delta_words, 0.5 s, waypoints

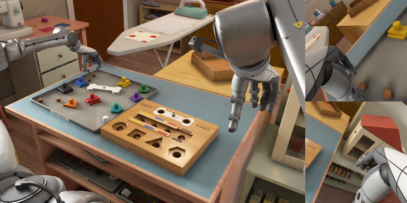R 202 319 502, 0 100 0, 71 0 70, 104, tips 9 -10 133, 25 112 135, 7 113 135, -11 113 131. L -299 573 1302, 5 100 2, -83 5 -55, 18, tips 16 -27 122, 18 -75 124, 7 -47 80, -11 -44 71. Camera 611, 0 50 87, 100 -1 0

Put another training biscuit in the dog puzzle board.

R near 1 tipaway 0 L down 8 tipaway 0 close 1t500500500i500499500m500500500r500500500
